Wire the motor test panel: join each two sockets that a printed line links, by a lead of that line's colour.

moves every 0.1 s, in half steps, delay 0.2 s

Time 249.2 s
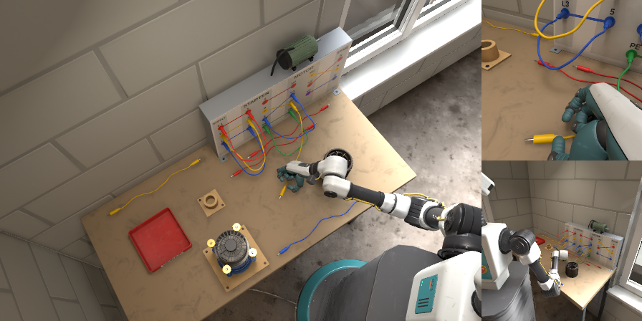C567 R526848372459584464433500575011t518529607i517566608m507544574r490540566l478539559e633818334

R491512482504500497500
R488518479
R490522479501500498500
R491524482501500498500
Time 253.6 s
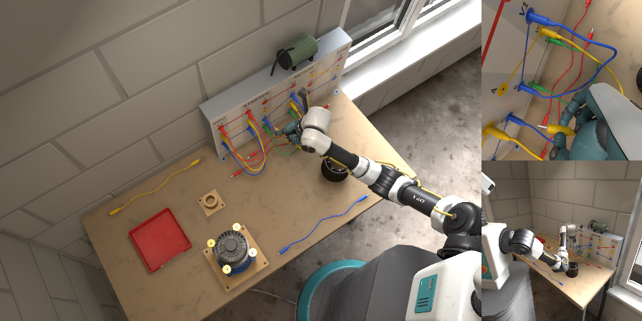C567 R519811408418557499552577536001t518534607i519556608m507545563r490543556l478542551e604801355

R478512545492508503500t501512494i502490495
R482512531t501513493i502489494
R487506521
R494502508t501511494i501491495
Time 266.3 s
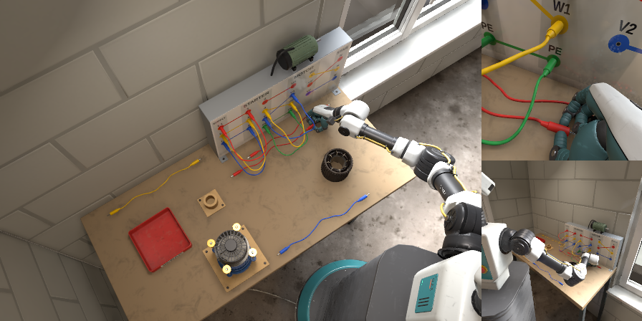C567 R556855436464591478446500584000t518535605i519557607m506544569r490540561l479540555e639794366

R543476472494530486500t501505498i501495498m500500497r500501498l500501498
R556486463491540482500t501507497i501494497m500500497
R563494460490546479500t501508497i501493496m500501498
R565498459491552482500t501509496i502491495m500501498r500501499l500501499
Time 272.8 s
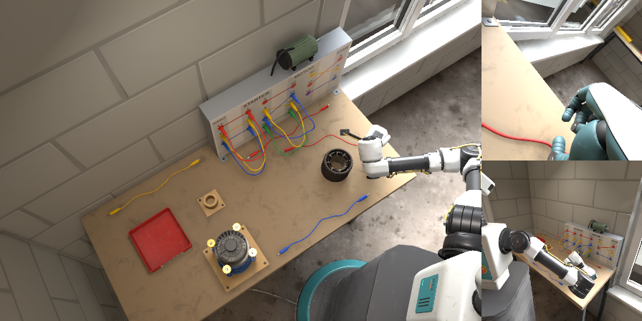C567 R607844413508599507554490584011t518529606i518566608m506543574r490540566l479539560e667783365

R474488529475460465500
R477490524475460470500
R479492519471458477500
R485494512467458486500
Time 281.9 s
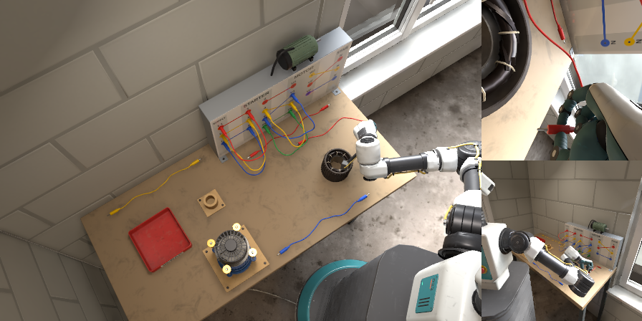C567 R606831411561577520462506592000t517535607i522555608m507545563r490543556l478542551e664783366

R500478500548526533500t502512494i499489494
R498474504547522539500t502512493
R499470506546518543500
R500466509544512547500
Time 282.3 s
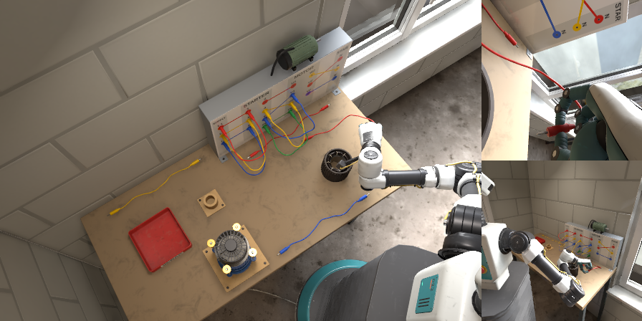C567 R605827412547580537483467593000t516535606i526554607m507545563r490543556l478542551e665795355

R499464511544510551500
R497458510544508551500t504510495i494493496
R495448511544510547500t504506497i494495497
R487428513545512540500t504505497i495495497
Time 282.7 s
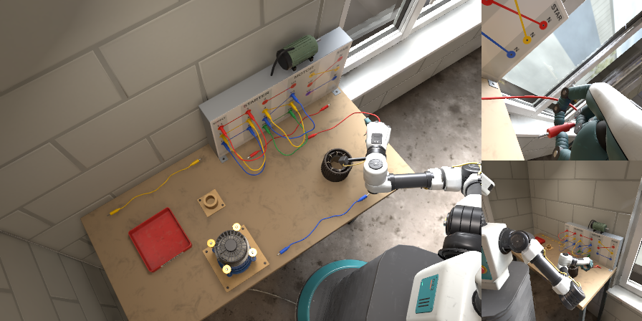C567 R605821415524578559508438578000t515535606i526554607m507545563r490543556l478542551e670793353

R476406517546514534500
R463394515539512533500i501495497
R453392510531508536500t499506497
R438400503520498541500i501494497
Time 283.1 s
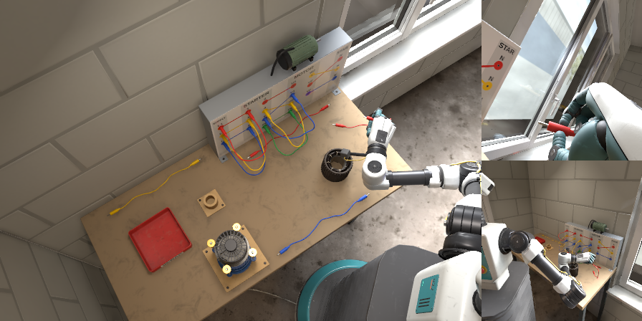C567 R601804419510560579533423555001t519534606i519556608m507545563r490543556l478542551e668793354

R425416494505488547500
R415426486495478554500t500507497i501492496
R409432481489472557500t500508496i502491495
R411436480489470557500t500510496i502490494
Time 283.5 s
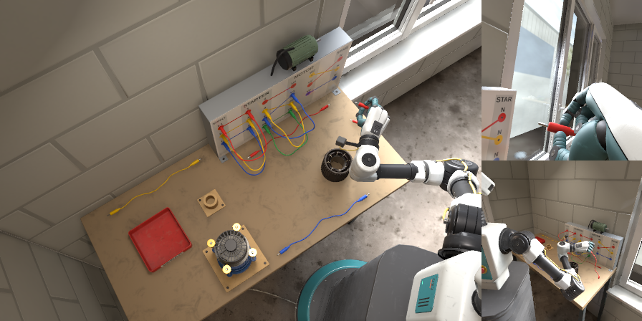C567 R588785419489552584555432549001t518534606i519556608m507545563r490543556l478542551e657797358

R415438482488472555500t500511495i502489494
R429450485491478545500t500512494i502488493
R448464487494484530500
R471478490497490519500
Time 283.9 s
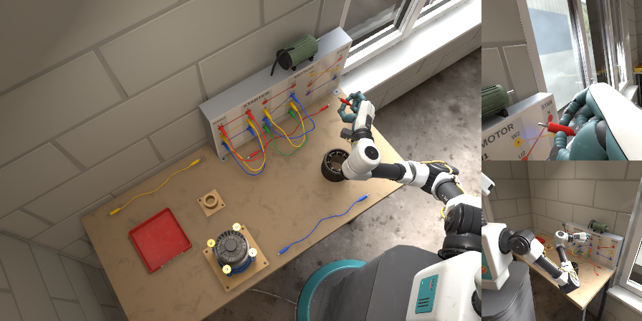C567 R569773416454548575565461565000t518535606i519556608m507545563r490543556l478542551e644802358

R487488494t501510495i499491494
Rt501506497i498494496
Rt501505498i498495497
hold
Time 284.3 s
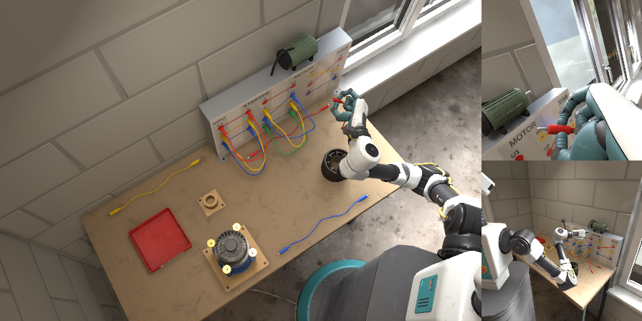C567 R563769414444543571565470570000t516535606i520555608m507545563r490543556l478542551e637804357

hold
hold
R498498499
R498500499
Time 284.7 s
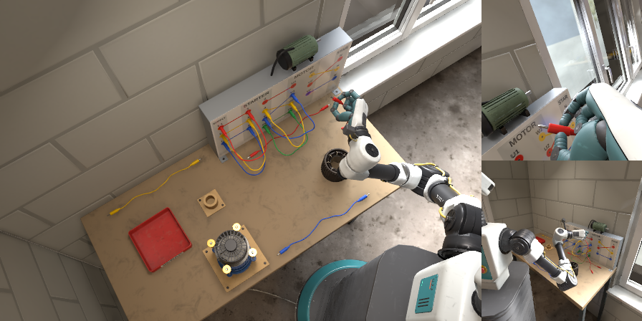C567 R563769414444543571565470570001t516534607i519556608m507545563r490543556l478542551e637804357

hold
R497498496
hold
hold
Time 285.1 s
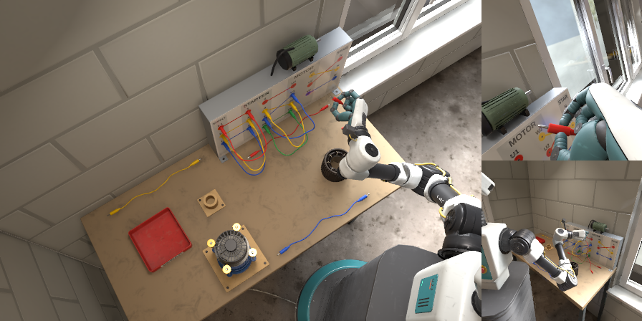C567 R563769415444543571565470570001t516534607i519556608m507545563r490543556l478542551e637804357

hold
R488494492499494502500
R473492487495486506500
R452490476489476512500
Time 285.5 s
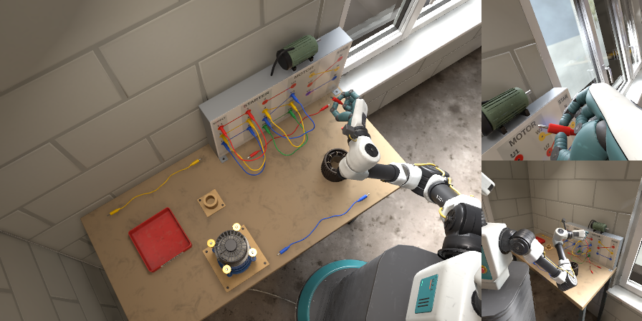C567 R563769414444543571565470570001t516534607i519556608m507545563r490543556l478542551e637804357

R432486466487468516500
R414484457485460521500
R404482451481454524500t500506497i502493496
R400482450480450526500t500507497i502492495
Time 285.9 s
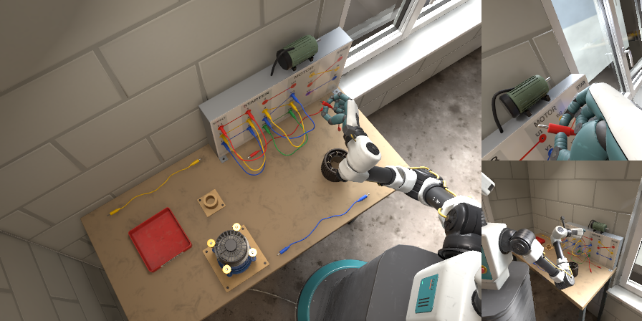C567 R552768409428542556553481583001t516534607i519556608m507545563r490543556l478542551e632806355

R402480451480450526500t500508496i502491494
R399480451480450526500t500509495i501490494
R403482453478452525500t501511495i501489494
R414492457478458522500t501512494i502488493
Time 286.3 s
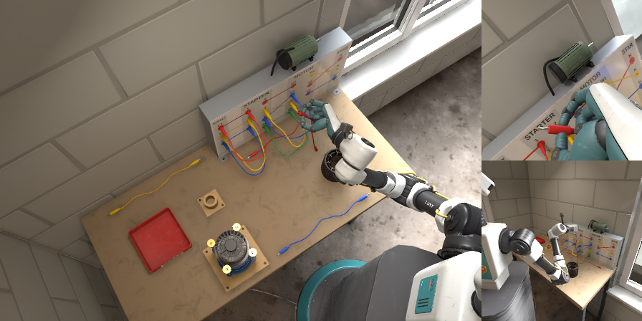C567 R531764398408533522524501597001t515534606i520555607m507545563r490543556l478542551e622809351

R432502466473466518500
R465522480467484508500
R496538496461500498500
R522554509455512486500t502510495i502490494
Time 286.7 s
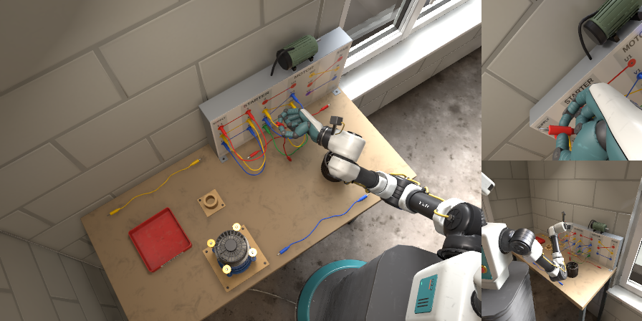C567 R515763390402520492496520598000t514535606i519555607m507545563r490543556l478542551e614809349

R538562517454518481500t502506498i501494497
R546564528453522478500t502507497i501493496
R547562535453524478500t502509496i501492495
R549554554453526478500t502510495i502490494
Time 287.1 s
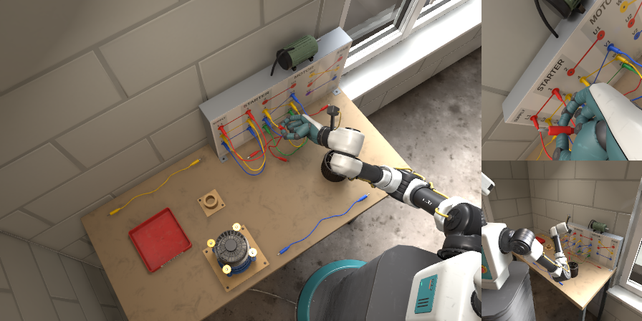C567 R520775392404526494508549587001t514534607i519555607m507545563r490543556l478542551e619806354

R553550569453528478500t502511494i502489494
R555542586454528477500t502512494
R558540594454528477500
R553534594456526480500i502489493
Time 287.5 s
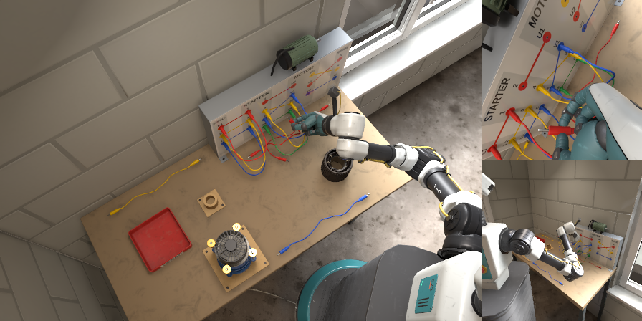C567 R530788405408539501531572562000t514534606i519555607m507545563r490543556l478542551e631794368

R545532590462524483500
R528528581469518487500t502510495i501491494
R509524567478512491500t503511495
R492518552487506495500t503510495i501491495
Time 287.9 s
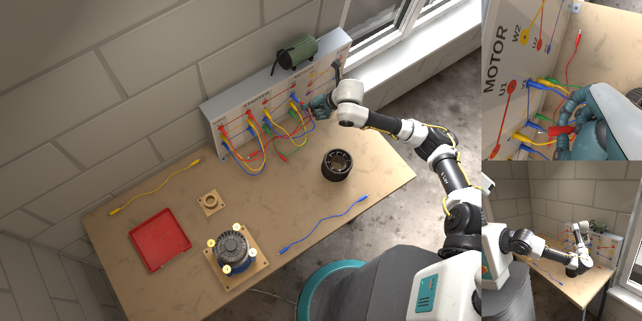C567 R541796425415552503550580532000t514535606i521554607m507545563r490543556l478542551e636779377

R483512538t503511494i502489494
R485506526500502500500t503512494
R490502515t503510495i500491495
Rt502506497i498495497m500501500
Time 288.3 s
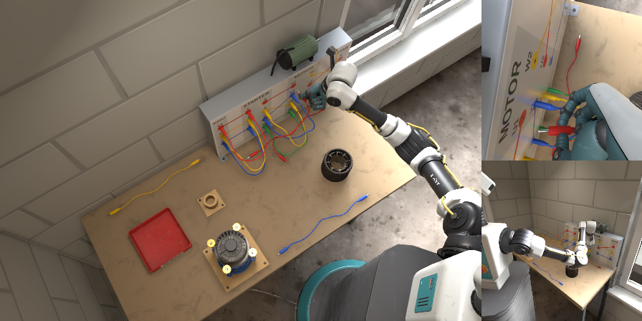C567 R539800436416554501553581523000t514535606i521554607m507545563r490543556l478542551e623781376

R499498497t502505498i498496498
hold
hold
Ri501494497
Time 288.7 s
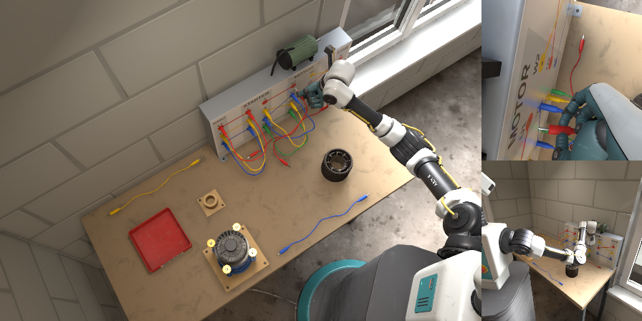C567 R538800437416554502553581523001t515535606i519556608m507545563r490543556l478542551e619782375

hold
hold
R505494498
hold
